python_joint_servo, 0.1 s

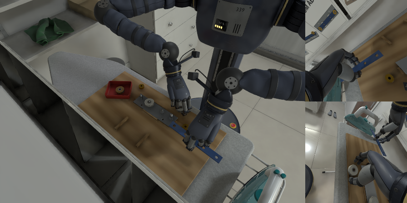R joints 85 44 -104 129 48 -51 49, 407 -47 915, 0 0 -100, 64 77 0, 54, tips 15 12 124, 24 82 125, 6 81 125, -10 40 66, -21 40 59. L joints 91 34 -97 108 53 -70 73, 557 68 974, 0 0 -100, -99 17 0, 20, tips 15 -29 124, 24 -64 125, 6 -65 125, -10 -43 56, -22 -42 51. Torso joints 702. Base. Camera 859 129 1536, -52 -36 -78, -52 85 -5
right.servo_j([1.484, 0.762, -1.819, 2.260, 0.842, -0.898, 0.862])
right.gripper.move(0.054)
right.move_thumb(0.015, 0.012, 0.124)
right.move_index(0.024, 0.082, 0.125)
right.move_middle(0.006, 0.081, 0.125)
right.move_ring(-0.010, 0.040, 0.066)
right.move_little(-0.021, 0.040, 0.059)
left.servo_j([1.580, 0.593, -1.687, 1.894, 0.923, -1.223, 1.280])
left.gripper.move(0.020)
left.move_thumb(0.015, -0.029, 0.124)
left.move_index(0.024, -0.064, 0.125)
left.move_middle(0.006, -0.065, 0.125)
left.move_ring(-0.010, -0.043, 0.056)
left.move_little(-0.022, -0.042, 0.051)
torso.move(0.702)
base.move(0.000, 0.000, 0.000)

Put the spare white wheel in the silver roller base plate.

right.servo_j([1.464, 0.761, -1.824, 2.255, 0.816, -0.893, 0.867])
right.gripper.move(0.055)
left.gripper.move(0.006)
left.move_thumb(0.017, -0.037, 0.122)
left.move_index(0.023, -0.062, 0.124)
left.move_middle(0.006, -0.061, 0.123)
